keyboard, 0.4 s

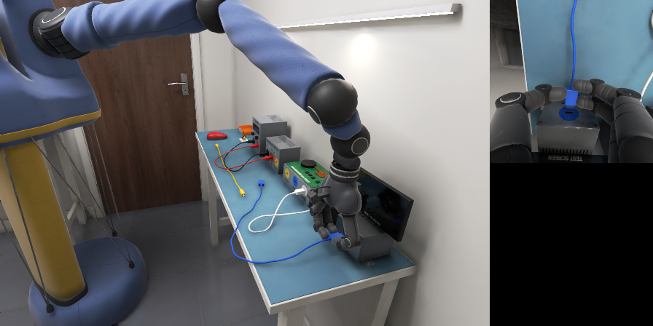R 217 452 529, 0 100 1, -32 -1 95, 10, tips 0 -18 158, 15 11 159, -15 18 160. Base. Camera 491, 0 42 91, 100 0 0

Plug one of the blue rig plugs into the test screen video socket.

> d4 r1 w1 i1 q1 j1 x10
